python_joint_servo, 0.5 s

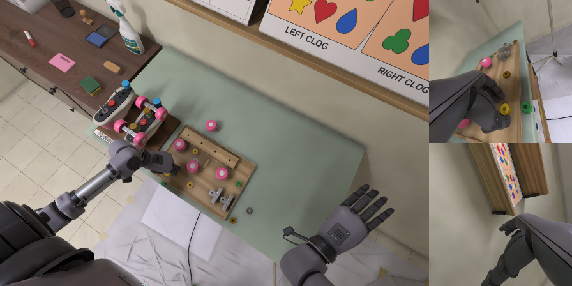R joints -26 0 136 123 21 -151, 444 -255 299, 75 -49 -44, 58 16 80, 96, tips 15 -12 123, 26 105 124, 5 106 125, -16 106 122, -40 102 103. L joints -28 29 114 57 -60 -58, 268 298 31, 0 -1 -100, -51 86 0, 34, tips 15 -22 124, 23 -71 126, 5 -72 126, -11 -40 66, -27 -38 59. Torso joints 602. Base. Head 33 69. Camera 207 30 869, 30 20 -93, 54 -84 0
right.servo_j([-0.461, 0.006, 2.373, 2.153, 0.365, -2.636])
right.gripper.move(0.096)
right.move_thumb(0.015, -0.012, 0.123)
right.move_index(0.026, 0.105, 0.124)
right.move_middle(0.005, 0.106, 0.125)
right.move_ring(-0.016, 0.106, 0.122)
right.move_little(-0.040, 0.102, 0.103)
left.servo_j([-0.497, 0.508, 1.984, 0.994, -1.049, -1.020])
left.gripper.move(0.034)
left.move_thumb(0.015, -0.022, 0.124)
left.move_index(0.023, -0.071, 0.126)
left.move_middle(0.005, -0.072, 0.126)
left.move_ring(-0.011, -0.040, 0.066)
left.move_little(-0.027, -0.038, 0.059)
torso.move(0.602)
base.move(0.000, 0.000, 0.000)
head.move(0.575, 1.201)

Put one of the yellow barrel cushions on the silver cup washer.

left.servo_j([-0.486, 0.487, 1.954, 0.991, -1.049, -1.048])
left.gripper.move(0.025)
left.move_thumb(0.015, -0.026, 0.124)
left.move_index(0.022, -0.065, 0.126)
left.move_middle(0.005, -0.066, 0.125)
head.move(0.572, 1.200)
